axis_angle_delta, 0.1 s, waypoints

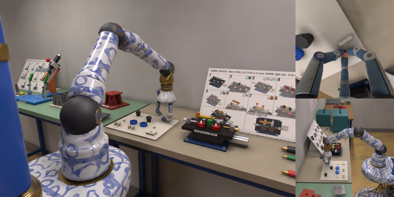R 576 -5 17, 0 0 -100, 42 -91 -1, 10, tips 0 -11 145, 13 7 146, -12 7 146. Base. Camera -300 -450 389, 82 52 -26, 53 -85 -2

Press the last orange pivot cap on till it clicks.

position: -0.1 -0.4 3.0; gripper: 0.0; thumb: 0.0 1.1 -0.6; index: -1.6 -0.8 -1.0; middle: 1.6 -0.9 -1.0
base: 0.0 0.0 0.0
